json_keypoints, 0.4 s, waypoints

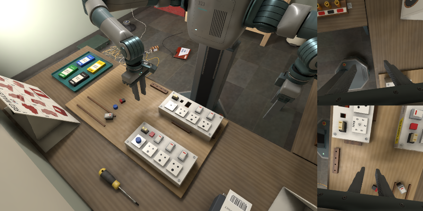R 572 -97 104, 0 0 -100, 100 0 0, 34. L 363 417 167, 0 0 -100, 100 0 0, 90. Base. Camera 950 320 727, -48 -39 -79, -60 80 -3
{"right": {"points": [572.5, -97.0, 224.0, 544.7, -96.8, 104.1, 599.2, -96.8, 103.9]}, "left": {"points": [363.0, 417.2, 287.3, 417.9, 417.2, 167.3, 308.2, 417.0, 167.3]}, "base": [0.0, 0.0, 0.000]}

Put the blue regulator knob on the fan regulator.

{"right": {"points": [655.6, -197.3, 189.2, 628.8, -196.9, 69.1, 683.3, -197.4, 69.3]}, "left": {"points": [363.3, 417.0, 287.0, 418.1, 417.1, 167.0, 308.3, 416.9, 167.0]}, "base": [0.1, 0.0, 0.000]}
